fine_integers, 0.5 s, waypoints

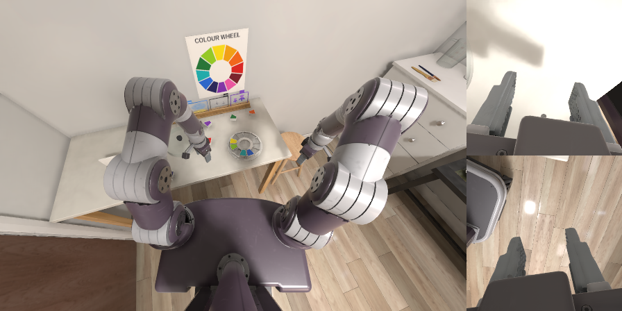R 363 -337 909, 0 0 -100, 60 -80 0, 46. L 405 151 864, 1 -1 -100, -67 -74 0, 60. Base. Head 0 60. Camera 9 -1 1560, 50 0 -87, 0 -100 0
36291,-33709,90921,-29746,-9967,22,4588,40478,15072,86387,29216,-11338,160,5989,0,0,0,-14,10510

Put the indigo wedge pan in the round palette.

36285,-33667,90942,-29757,-9969,20,4588,34152,27613,86087,21816,-22711,40,5989,-17,10,1,-11,10503
